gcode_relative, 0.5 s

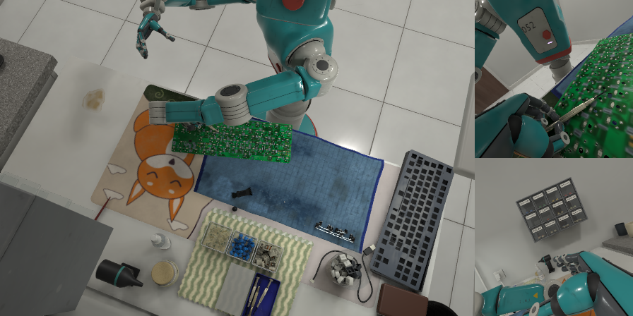R 392 -73 984, -21 97 -12, 96 23 16, 63, tips 10 -8 81, 14 69 82, 3 70 83, -8 70 80, -19 69 68. L 349 61 757, -24 37 -90, 84 54 0, 0, tips 12 -23 71, 12 -35 73, 4 -29 44, -6 -27 40, -14 -26 36. Camera 444 505 1749, -13 -29 -95, -91 42 0

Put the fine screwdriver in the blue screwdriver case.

T2 G91 G1 X19.5 Y29.7 Z42.5 A-2.0 B-5.3 C-5.7 S0.4
T2 M100 (thumb) -0.2 0.4 0.8
T2 M100 (index) -0.6 -2.1 1.1
T2 M100 (middle) 0.1 -0.1 -0.2
T2 M100 (ring) -0.9 -0.8 -0.3
T2 M100 (little) -0.3 -0.8 0.3
